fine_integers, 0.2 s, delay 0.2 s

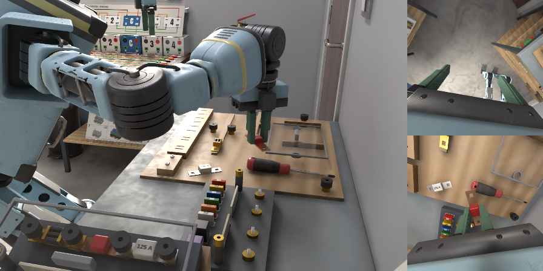R 498 -425 912, 0 0 -100, 100 -1 0, 20. L 418 369 1046, 0 0 -100, 0 -100 0, 110. Base. Camera 128 -1147 1255, 29 87 -39, 95 -32 0
49802,-42458,91179,22359,22044,-38,1969,41831,36888,104614,31412,14,6,11000,0,0,0

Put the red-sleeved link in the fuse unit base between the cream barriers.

46868,-52432,91700,24970,19038,-74,1553,41832,36907,104611,31420,19,4,11000,1,4,0
